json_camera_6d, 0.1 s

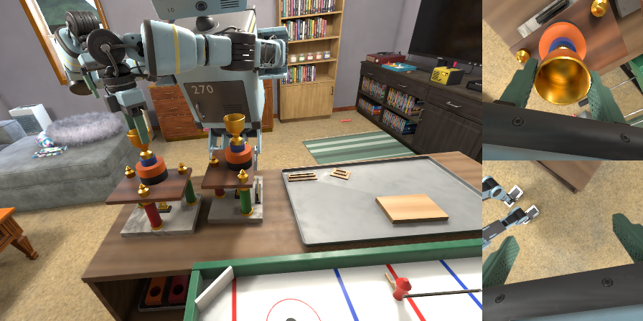R -438 -244 793, 28 90 34, -66 44 -61, 110. L -264 -65 598, 10 85 51, 69 32 -66, 57. Base. Camera 1301, -10 -85 -52
{"right": {"position": [-0.438, -0.244, 0.793], "rotation": [0.697, 0.053, -0.715, -0.658, 0.442, -0.609], "gripper": 0.110}, "left": {"position": [-0.264, -0.065, 0.598], "rotation": [0.721, -0.418, 0.553, 0.686, 0.316, -0.655], "gripper": 0.057}, "base": [0.000, 0.000, 0.000]}

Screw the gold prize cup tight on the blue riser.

{"right": {"position": [-0.438, -0.244, 0.793], "rotation": [0.698, 0.053, -0.715, -0.658, 0.443, -0.609], "gripper": 0.110}, "left": {"position": [-0.264, -0.065, 0.598], "rotation": [0.783, -0.385, 0.488, 0.614, 0.355, -0.705], "gripper": 0.056}, "base": [0.000, 0.000, 0.000]}
